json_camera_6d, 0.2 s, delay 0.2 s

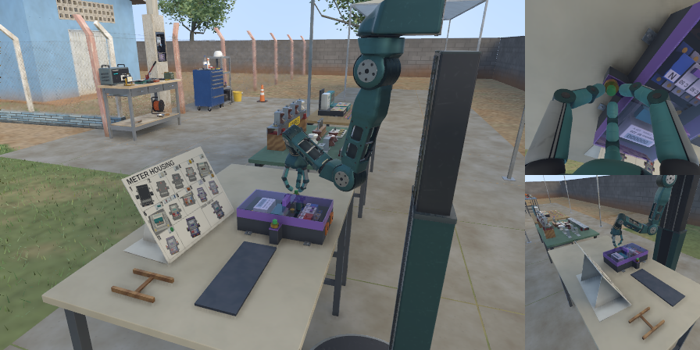R 138 50 1453, 1 94 34, -35 32 -88, 26, tips 0 -22 153, 18 10 152, -18 11 152. Base. Camera 646, 0 -94 -34
{"arm": {"position": [0.138, 0.050, 1.453], "rotation": [0.937, 0.114, -0.331, -0.350, 0.323, -0.879], "gripper": 0.026, "thumb": [0.000, -0.022, 0.153], "index": [0.018, 0.010, 0.152], "middle": [-0.018, 0.011, 0.152]}, "base": [0.000, 0.000, 0.000]}

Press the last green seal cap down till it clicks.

{"arm": {"position": [0.139, 0.047, 1.453], "rotation": [0.937, 0.114, -0.331, -0.350, 0.323, -0.879], "gripper": 0.013, "thumb": [0.000, -0.013, 0.152], "index": [0.012, 0.007, 0.152], "middle": [-0.012, 0.007, 0.152]}, "base": [0.000, 0.000, 0.000]}
